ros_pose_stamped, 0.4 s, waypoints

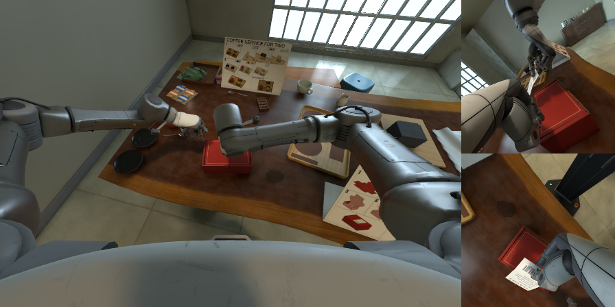R 550 -7 201, 79 0 -62, -62 1 -79, 0, tips 18 45 132, 18 54 135, 7 48 68, -12 47 60. L 584 136 163, 1 -24 -97, -3 97 -24, 0, tips 23 -48 87, 19 -52 135, 7 -47 80, -11 -44 72. Base. Head 0 57. Camera 126 2 754, 54 0 -84, 0 -100 0
right_pose: {position: {x: 0.5498, y: -0.0072, z: 0.2010}, orientation: {x: -0.632, y: 0.639, z: -0.310, w: 0.310}}
right_gripper: {position: 0.0000}
right_thumb: {thumb_x: 0.0178, thumb_y: 0.0448, thumb_z: 0.1323}
right_index: {index_x: 0.0184, index_y: 0.0545, index_z: 0.1349}
right_middle: {middle_x: 0.0070, middle_y: 0.0483, middle_z: 0.0677}
right_ring: {ring_x: -0.0115, ring_y: 0.0467, ring_z: 0.0603}
left_pose: {position: {x: 0.5840, y: 0.1363, z: 0.1631}, orientation: {x: -0.016, y: 0.992, z: -0.121, w: 0.002}}
left_gripper: {position: 0.0000}
left_thumb: {thumb_x: 0.0225, thumb_y: -0.0477, thumb_z: 0.0866}
left_index: {index_x: 0.0189, index_y: -0.0518, index_z: 0.1346}
left_middle: {middle_x: 0.0065, middle_y: -0.0472, middle_z: 0.0803}
left_ring: {ring_x: -0.0109, ring_y: -0.0436, ring_z: 0.0717}
base: {forward: 0.0000, left: 0.0000, turn_left: 0.000}
head: {pan: 0.000, tilt: 0.998}

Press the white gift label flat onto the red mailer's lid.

right_pose: {position: {x: 0.5428, y: -0.0053, z: 0.1841}, orientation: {x: -0.632, y: 0.639, z: -0.310, w: 0.310}}
right_thumb: {thumb_x: 0.0229, thumb_y: 0.0760, thumb_z: 0.1155}
right_index: {index_x: 0.0243, index_y: 0.0248, index_z: 0.1187}
right_middle: {middle_x: 0.0069, middle_y: 0.0483, middle_z: 0.0681}
right_ring: {ring_x: -0.0115, ring_y: 0.0468, ring_z: 0.0603}
left_pose: {position: {x: 0.5840, y: 0.1364, z: 0.1630}, orientation: {x: -0.015, y: 0.993, z: -0.121, w: 0.002}}
left_thumb: {thumb_x: 0.0230, thumb_y: -0.0477, thumb_z: 0.0867}
left_index: {index_x: 0.0190, index_y: -0.0525, index_z: 0.1344}
left_middle: {middle_x: 0.0065, middle_y: -0.0474, middle_z: 0.0802}
left_ring: {ring_x: -0.0109, ring_y: -0.0436, ring_z: 0.0716}
head: {pan: 0.002, tilt: 0.997}
